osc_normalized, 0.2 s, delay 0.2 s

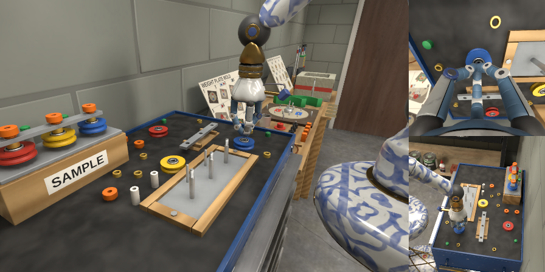R 433 -8 44, 0 0 -100, 52 86 0, 0, tips 0 -6 146, 6 3 146, -5 4 147. Base. Camera 234 568 295, 45 -79 -41, -87 -50 1

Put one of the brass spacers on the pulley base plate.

[0.023, -0.166, 0.009, 0.001, -0.001, -0.186, 0.57, 0.000, -0.043, 0.010, 0.050, 0.034, 0.014, -0.049, 0.031, 0.016, 0.000, 0.000, 0.000]
